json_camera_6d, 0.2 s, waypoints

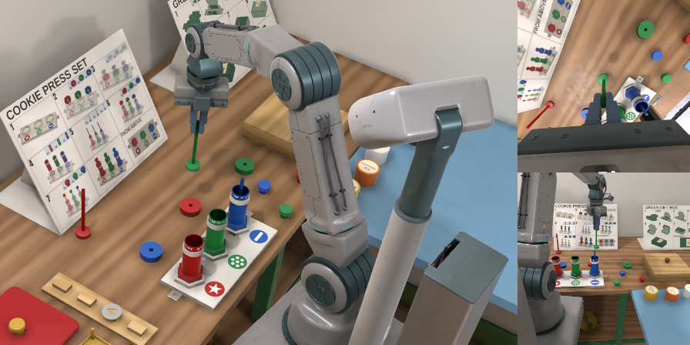R -133 -99 1844, -14 74 66, 99 4 16, 7. Base. Camera 1367, 13 -75 -65
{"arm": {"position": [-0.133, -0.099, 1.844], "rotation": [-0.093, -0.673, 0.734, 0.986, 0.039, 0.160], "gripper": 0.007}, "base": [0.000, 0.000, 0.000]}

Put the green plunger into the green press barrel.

{"arm": {"position": [-0.085, -0.042, 1.740], "rotation": [-0.107, -0.668, 0.737, 0.985, 0.028, 0.169], "gripper": 0.004}, "base": [0.000, 0.000, 0.000]}
